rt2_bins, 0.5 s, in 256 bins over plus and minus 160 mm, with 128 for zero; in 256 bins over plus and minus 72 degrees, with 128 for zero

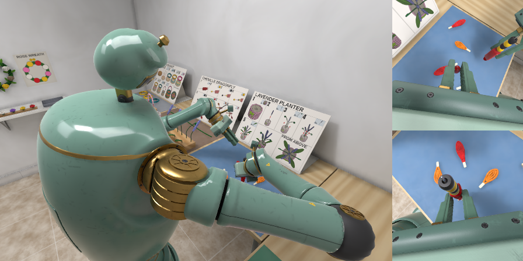R 461 -112 101, 35 49 -80, 82 -57 1, 19. L 535 17 161, 28 -66 -70, -93 -38 -1, 13. Base. Camera -70 -494 688, 52 68 -51, 79 -61 -2

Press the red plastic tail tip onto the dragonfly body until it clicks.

0 128 128 128 128 128 128 254 88 70 158 128 128 75 255 128 128 128
